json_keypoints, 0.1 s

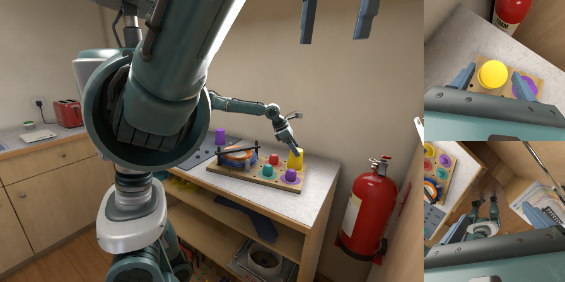R 360 -209 1374, 0 0 -100, 0 -100 0, 110. L 649 180 948, 47 -33 -82, -56 -83 1, 76. Base. Camera 53 -538 1341, 25 89 -37, 96 -28 -2
{"right": {"points": [360.3, -209.2, 1494.2, 360.3, -144.1, 1374.2, 360.3, -274.1, 1374.2]}, "left": {"points": [592.3, 219.2, 1046.6, 622.0, 140.3, 948.7, 676.0, 219.4, 948.2]}, "base": [0.0, 0.0, 0.000]}

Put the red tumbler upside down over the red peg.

{"right": {"points": [360.2, -209.2, 1494.2, 360.3, -144.1, 1374.2, 360.2, -274.1, 1374.2]}, "left": {"points": [585.0, 229.4, 1076.5, 614.9, 151.4, 978.0, 667.5, 231.3, 977.1]}, "base": [-0.1, 0.1, 0.000]}
